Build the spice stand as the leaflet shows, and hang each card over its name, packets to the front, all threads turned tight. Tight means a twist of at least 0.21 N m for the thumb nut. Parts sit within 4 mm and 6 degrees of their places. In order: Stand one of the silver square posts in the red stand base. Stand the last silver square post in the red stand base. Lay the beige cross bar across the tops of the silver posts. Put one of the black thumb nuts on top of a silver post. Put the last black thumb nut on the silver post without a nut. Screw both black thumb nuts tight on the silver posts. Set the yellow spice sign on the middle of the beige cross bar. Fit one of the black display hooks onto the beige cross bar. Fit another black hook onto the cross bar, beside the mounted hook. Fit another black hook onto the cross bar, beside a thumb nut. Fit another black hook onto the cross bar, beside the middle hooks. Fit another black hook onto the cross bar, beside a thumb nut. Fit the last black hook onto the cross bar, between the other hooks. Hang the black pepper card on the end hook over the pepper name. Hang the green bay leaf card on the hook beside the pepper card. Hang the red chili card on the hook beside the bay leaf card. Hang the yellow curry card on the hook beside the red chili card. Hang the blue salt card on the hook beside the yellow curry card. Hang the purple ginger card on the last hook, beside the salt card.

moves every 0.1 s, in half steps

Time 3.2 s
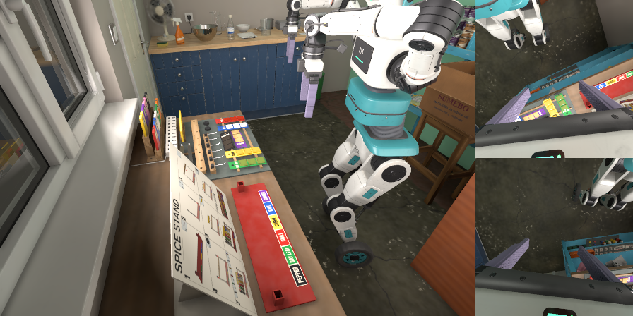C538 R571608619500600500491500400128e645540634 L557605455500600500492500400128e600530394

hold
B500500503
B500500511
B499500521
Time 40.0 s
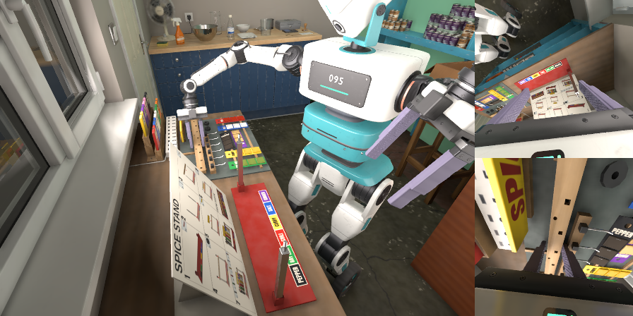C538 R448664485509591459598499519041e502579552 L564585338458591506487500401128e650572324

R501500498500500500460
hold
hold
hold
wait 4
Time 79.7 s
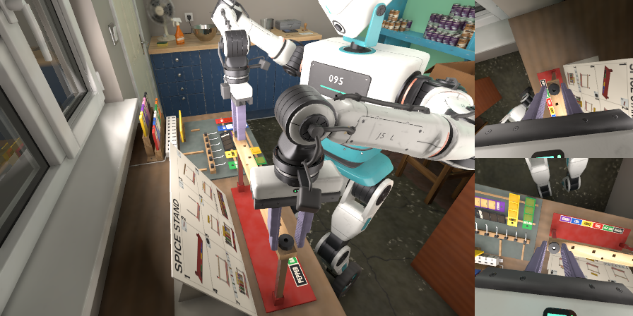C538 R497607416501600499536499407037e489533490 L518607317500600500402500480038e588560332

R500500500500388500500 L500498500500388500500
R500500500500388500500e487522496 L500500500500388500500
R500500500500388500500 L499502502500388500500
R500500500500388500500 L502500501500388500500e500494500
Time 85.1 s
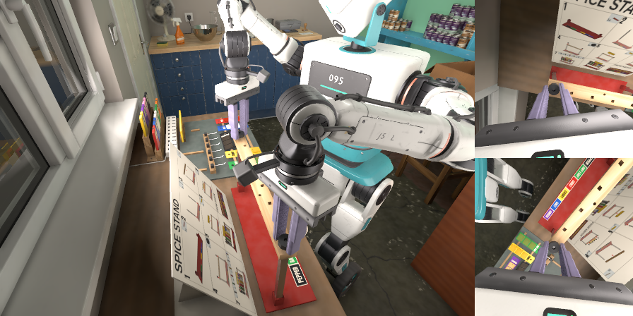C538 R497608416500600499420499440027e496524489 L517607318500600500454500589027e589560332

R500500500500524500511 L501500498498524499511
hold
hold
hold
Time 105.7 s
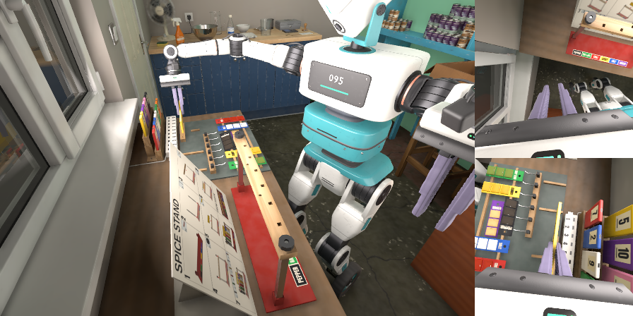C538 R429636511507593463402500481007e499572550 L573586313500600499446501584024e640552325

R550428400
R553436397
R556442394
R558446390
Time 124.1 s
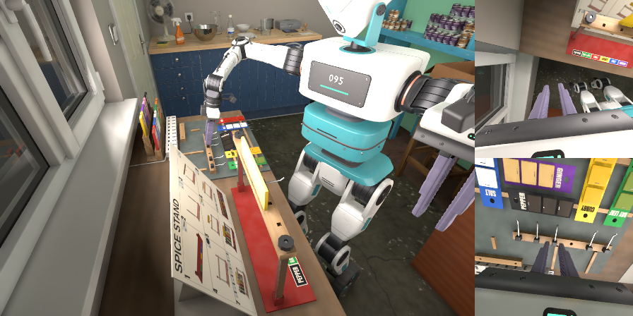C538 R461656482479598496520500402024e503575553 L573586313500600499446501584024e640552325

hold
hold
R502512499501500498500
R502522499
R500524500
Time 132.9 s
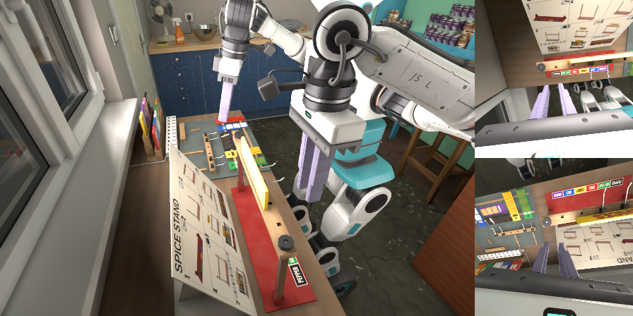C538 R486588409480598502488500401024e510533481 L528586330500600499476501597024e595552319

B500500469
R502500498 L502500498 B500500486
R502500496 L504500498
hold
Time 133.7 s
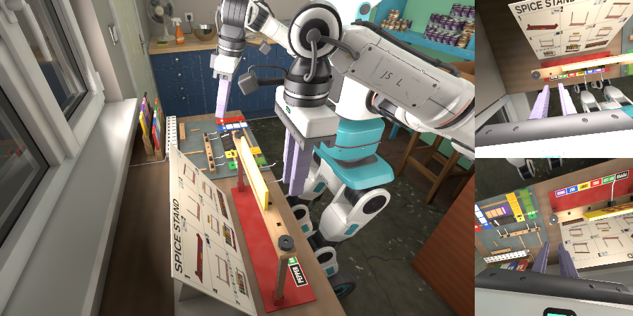C538 R484588415480598504482500402024e512533486 L521586334500600499482501598024e588552320

E540500
E567500
E580500
E569500
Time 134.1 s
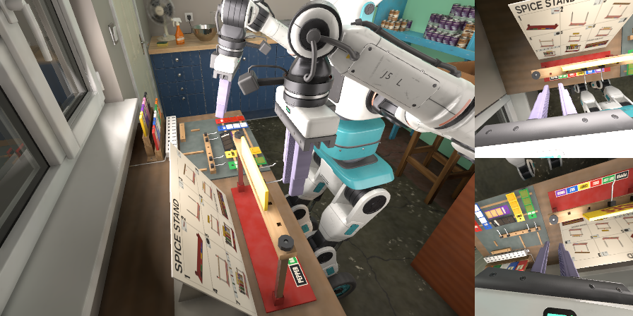C538 R484588415480598504482500402024e512533486 L521586334499600499482501598024e588552320

hold
hold
hold
hold
hold
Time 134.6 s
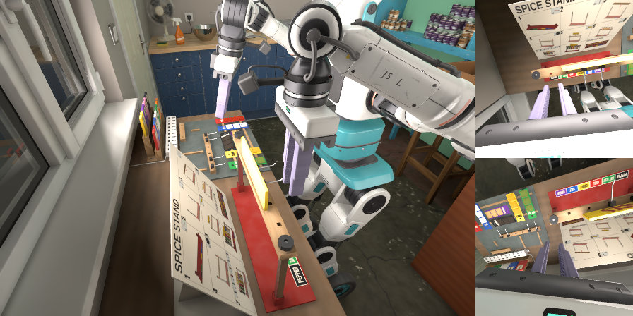C538 R484588415480598504482500402024e512533486 L521586334500600499482501598024e588552320

hold
hold
R492518523499496502500 L490498514500490500500
R483536547499490504500 L477496531499476502500
R473554573499484504500 L459494551501464504500e477470516
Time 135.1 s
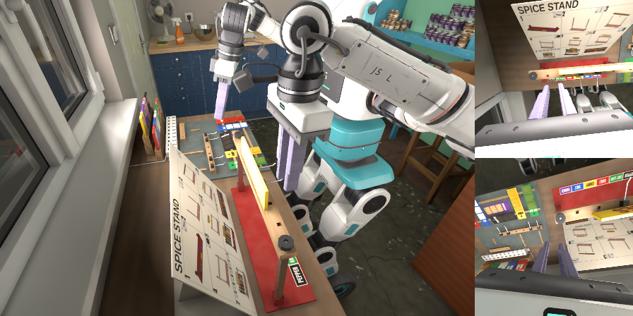C538 R482592420478597503486499401024e509534492 L519586337499600499473500596024e585551321

R469566589498482506500 L449492565500452506500e466460524
R467572595500482506500 L441490577500440508500e452464530
R467572597500482506500 L432494589502434509500e442468536
R467574597501482504500 L430502595504430509500e441468542
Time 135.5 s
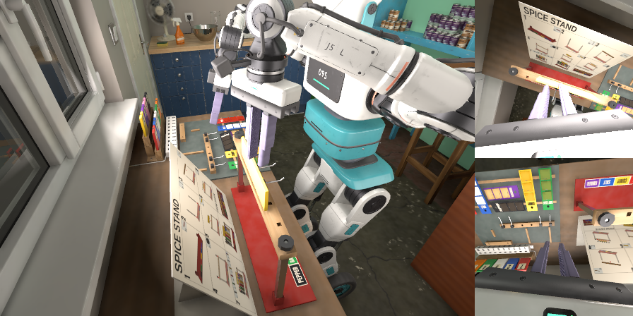C538 R475607440473596499499498400024e503541515 L506584353494600498436498577024e575543327

R468574599501484504500 L432508595506430510500e441470546
R468574599500486506500 L433514598506430510500e443476548
R469572597500486506500 L435520598507430510500e440480552
R471574598501488504500 L438532601507430510500e441486554
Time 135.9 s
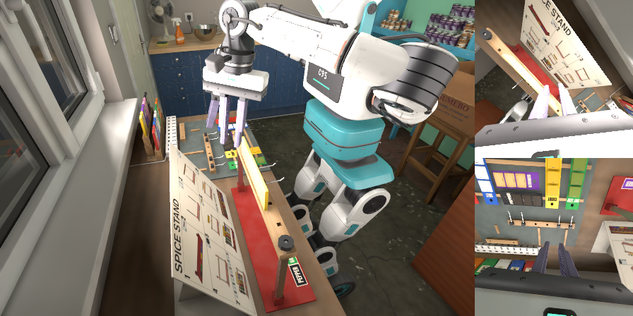C538 R467625464469595495513499401024e505550538 L490588377488599497404490528024e562537338

R471574598501490504500 L440540602509430511500e439498556
R471574596501492502500 L443548600509430511500e440504558
R474576594501494502500 L447556601511432511500e443506563
R475580589501496502500 L451564601511432511500e449508565
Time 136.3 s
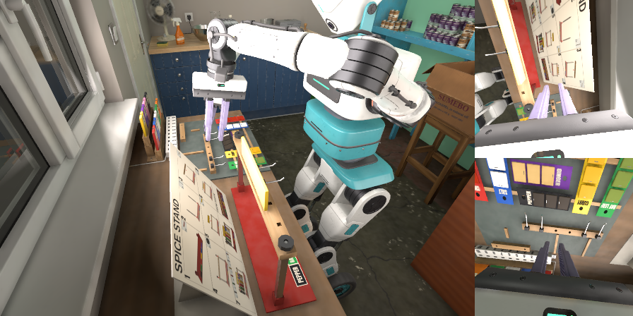C538 R461642485467594493518499402024e512561555 L478600400483598496405482476024e549537352

R481578576501496502500 L455572600513430512500e450512567
R488566549 L460580597515430513500e452518568
R494550521 L468586591516432511500e456522569
R497526503 L474590586516432511500
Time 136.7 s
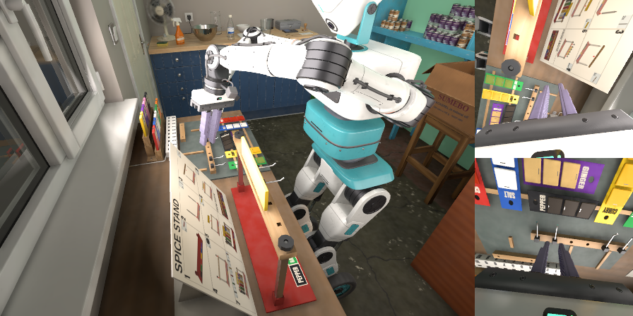C538 R458655494467594493520500402024e516567561 L470617420478597495431481430024e538541368

L479594581517432513500
R500500500 L487594575517432513500
L492592566520434512500e474532561
L496586559520434512500
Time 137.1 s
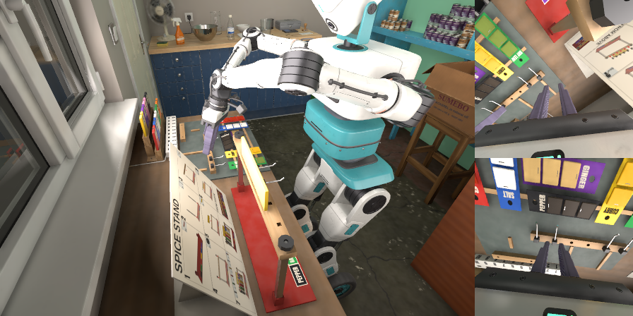C538 R458655494466594493520500402024e515567561 L467638436472596494476487404024e531548382

L501578550520436512500
L503566540518444511500
L505552528516454511500
L503544518510470507500
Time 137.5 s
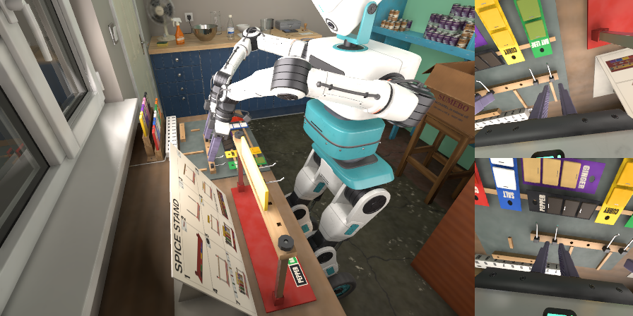C538 R458655494466594493520500402024e515567561 L468650444467594494512497401024e528555392

L502538507505484504500e491536502
L501524504
L500508500502498501500
hold
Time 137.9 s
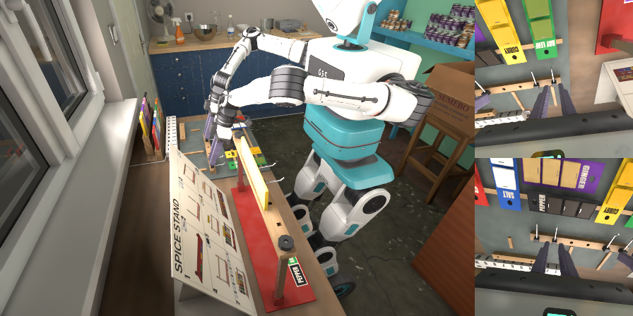C538 R458655494466594493520500402024e515567561 L468656445466594494520500402024e527560392

hold
R500512500 L501512498
R500524500 L501524498e496520499
R500528500 L502526499499498498500e497528497
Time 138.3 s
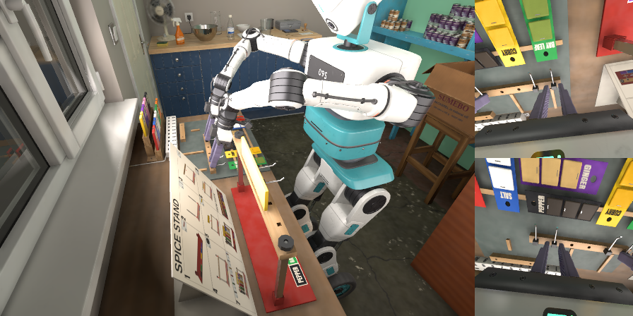C538 R458659494466594493520500402024e515568560 L469659445467594494520500402024e527562392

R500522500 L502520499e497526495
R502512501 L502512499500500500500
L500502500
hold
R500500500500500500476 L500500500500500500476
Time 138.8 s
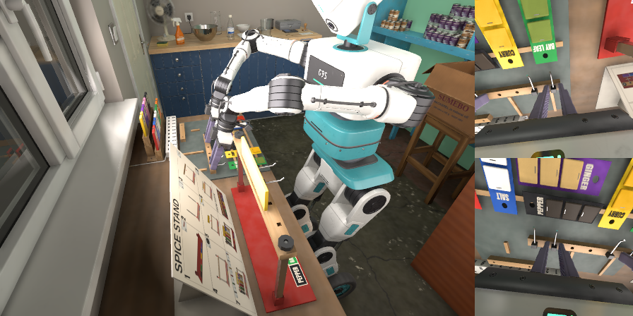C538 R459661494466594493520500402024e514570560 L469661445467594493520500402024e526565391

hold
L500500500
hold
hold
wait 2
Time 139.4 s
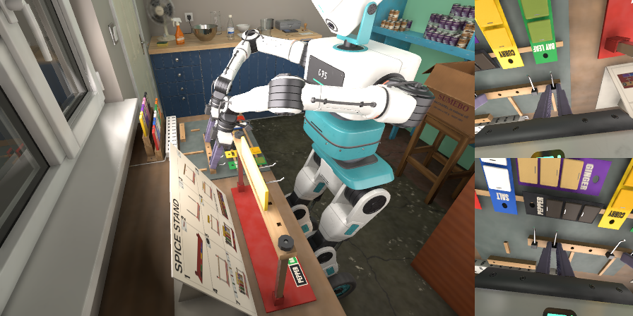C538 R459661494466594493520500402013e514570560 L469661445467594493520500402013e526565391

hold
L502472501
L509442498
L535420493
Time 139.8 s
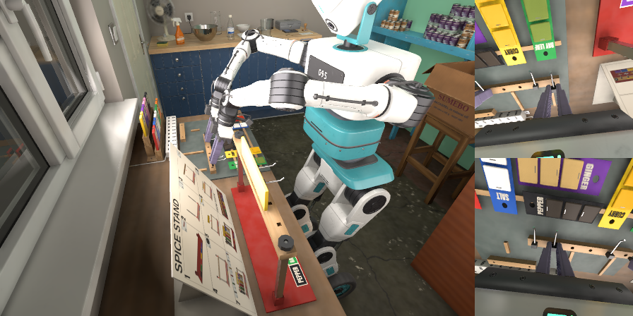C538 R459661494466594493520500402013e514570560 L471653444467594493520500402013e527561389

L560418492e518432466
L545446494e514452479
Re503514505 Le505482495
Re504526507
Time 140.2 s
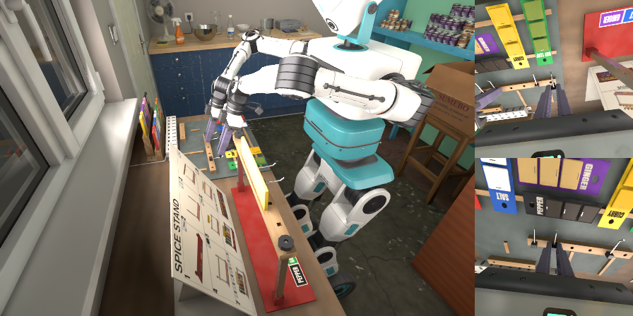C538 R459661494467594493520500402013e514571560 L478643443467594493520500402013e529551385

R500486500e507522510 L518478495
R501458498 L553438488
R513432485 L575408475
R529412464 L580402466
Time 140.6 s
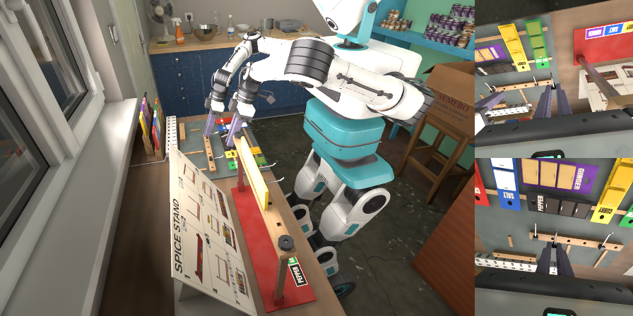C538 R461650492466594493519500402013e516572562 L490629440466594493520500402013e534542378

R542406445 L577404455e555436438
R547406434e480456469 L573406446e563442432
R552410425e473450457 L568408434e567452423
R552414419e468450445 L563412422e573464417
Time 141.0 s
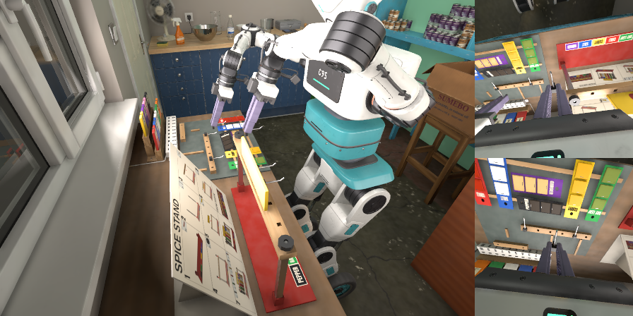C538 R471630477466594493520500402013e512563556 L505609427466594494520501402013e547530363

R553422415e467450433 L556420412e579478412
R554426411e469448425 L548426403e584494409
R553430407e472448415 L540434395e588508408
R552434402e478450407 L534444385e589522411
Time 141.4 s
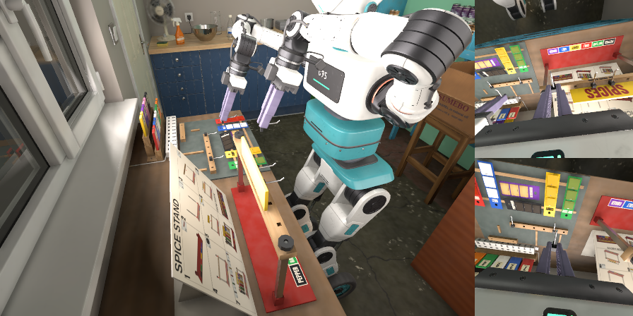C538 R483614457466594494519500402013e505551539 L515593406466594494520501402013e565528343

R551438400e484450400 L528452379e590536417
R551442398500498500500e494452396 L521462375e588546423
R552446396e501456392 L515472371
R551450392e510460391 L510482368
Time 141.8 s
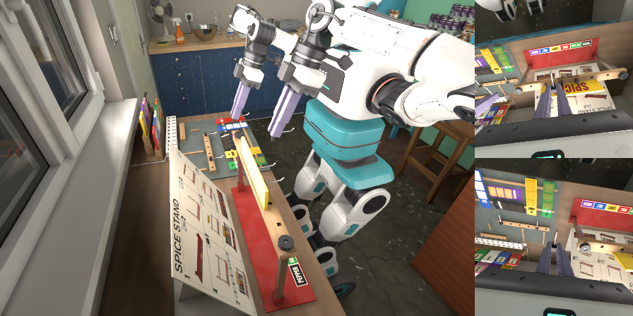C538 R493602438466594494520501402013e503541516 L519586383467594494520501402013e584538327

R548456389e517468386 L506494367
R546462386e526474387 L502506366
R543472383e534484385 L498520366
R538484380e541494385 L497534370
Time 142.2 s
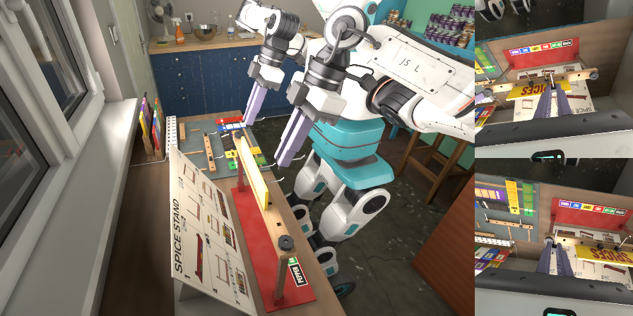C538 R504594409467594494520501402013e509535490 L519588351467594494520501402013e599552318

R527504383e540508393 L497548379
R511528393e533530405 L495560391
R495544422e516542434 L491560421
R480544459 L483550458
